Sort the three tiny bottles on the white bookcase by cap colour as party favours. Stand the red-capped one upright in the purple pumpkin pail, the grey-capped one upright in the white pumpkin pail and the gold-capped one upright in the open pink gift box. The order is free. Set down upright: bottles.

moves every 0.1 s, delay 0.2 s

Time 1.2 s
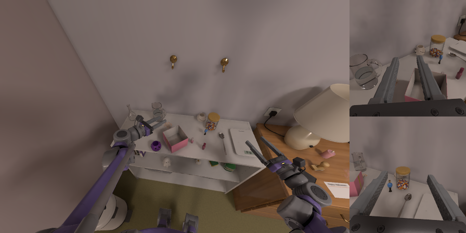C547 R598625329471507595596505529080e549557233 L488629366565527571574496433035e459556239

L546522508495503506500
L546522508496503506500
L546522507496503506500
L546522507495503506500
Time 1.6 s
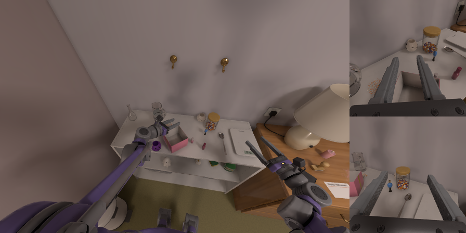C547 R598625329471507595596505529080e549557233 L508639370565537566572497431035e458557247

L546522508495503505500
L547522508496503505500
L547522508496504506500
L546522508496504506500
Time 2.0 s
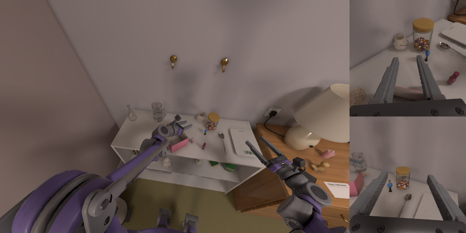C547 R598625329471507595596505529080e549557233 L529648373565546561569498428035e462560258

L545521507495503506500
L541519507496502505500
L536517506497502504500
L526513504497502503500
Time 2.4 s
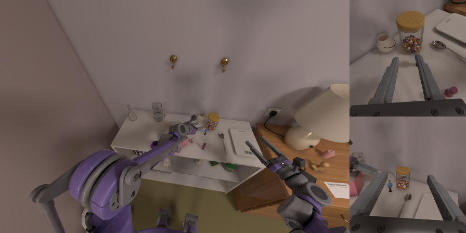C547 R598625329471507595596505529080e549557233 L546656376563554555566500425035e468564267

L516508502498502502500
L508504501
hold
L501500500
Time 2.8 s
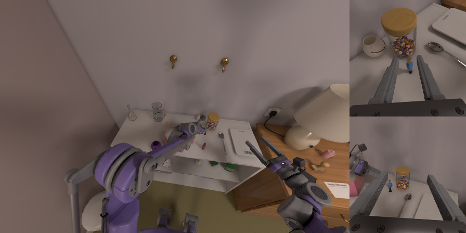C547 R598625329471507595596505529080e549557233 L556661377562559552564500423035e473568273

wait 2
L501501501
L502504502
L504508503
L505509504
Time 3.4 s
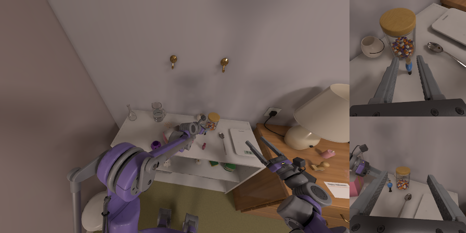C547 R598625329471507595596505529080e550558233 L557662378563558552564500423035e474568274

L506509504
L505508504
L503506502
hold
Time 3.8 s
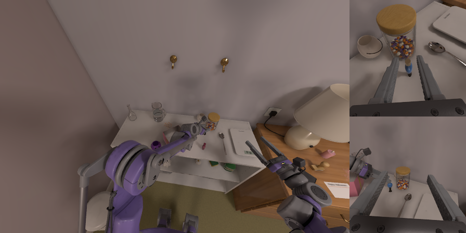C547 R598625329471507595596505529080e549558233 L559666380563558552564500423035e477571277

L500500500
L500500500500500501474
L500500500
hold
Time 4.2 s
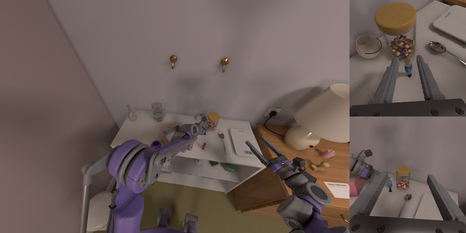C547 R598625329471507595596505529080e549558233 L559667380562558552564500423035e477572278

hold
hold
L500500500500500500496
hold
